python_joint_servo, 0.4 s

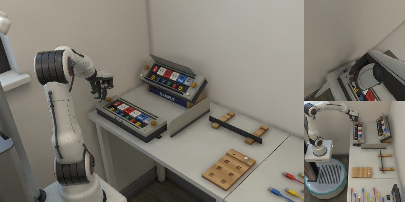R joints -48 2 117 -39 29 36, 467 410 107, 6 2 -100, 87 49 6, 2, tips 22 53 176, 34 78 178, 8 75 178, -14 61 80, -31 59 73. Torso joints 385. Base. Camera -303 -835 929, 57 64 -52, 71 -70 -8
arm.servo_j([-0.841, 0.035, 2.049, -0.676, 0.501, 0.632])
arm.gripper.move(0.002)
arm.move_thumb(0.022, 0.053, 0.176)
arm.move_index(0.034, 0.078, 0.178)
arm.move_middle(0.008, 0.075, 0.178)
arm.move_ring(-0.014, 0.061, 0.080)
arm.move_little(-0.031, 0.059, 0.073)
torso.move(0.385)
base.move(0.000, 0.000, 0.000)

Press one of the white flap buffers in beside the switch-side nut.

arm.servo_j([-0.857, 0.067, 2.039, -0.713, 0.478, 0.696])
arm.gripper.move(0.000)
arm.move_thumb(0.022, 0.058, 0.175)
arm.move_index(0.033, 0.073, 0.176)
arm.move_middle(0.008, 0.073, 0.177)
arm.move_ring(-0.014, 0.060, 0.081)
